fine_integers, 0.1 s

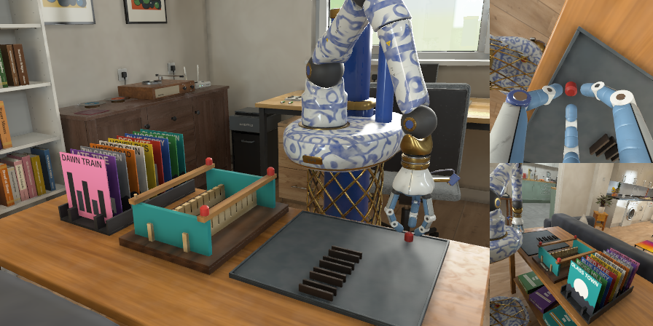R 314 329 46, 0 1 -100, 100 1 0, 30, tips 0 -23 146, 20 12 146, -20 11 146. Base. Camera 1284 512 502, -79 -53 -30, -54 84 -4
31355,32862,4560,-22063,-22345,-97,3027,0,-2290,14638,2044,1198,14644,-1977,1138,14634,0,0,0

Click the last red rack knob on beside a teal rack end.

31353,32860,3050,-22069,-22345,-102,2040,0,-1880,14638,1487,894,14644,-1578,938,14634,-7,0,0
